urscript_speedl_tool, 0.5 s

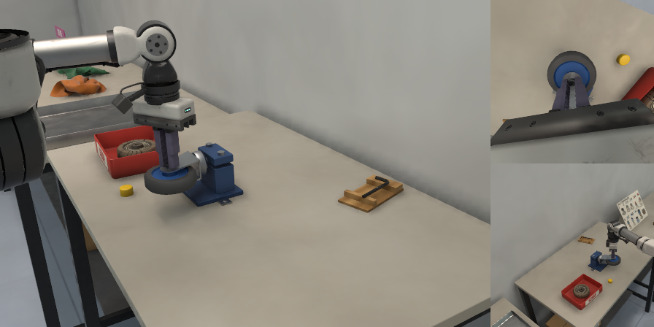R -159 367 900, 1 100 0, -85 0 52, 12. Base. Camera 473, -1 39 92, 100 4 0

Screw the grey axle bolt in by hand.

speedl(in_tool([0.000, 0.000, -0.001, 0.01, 0.00, -0.59]), a=5)
rq_move(193)
set_base([0.000, 0.000, 0.000])
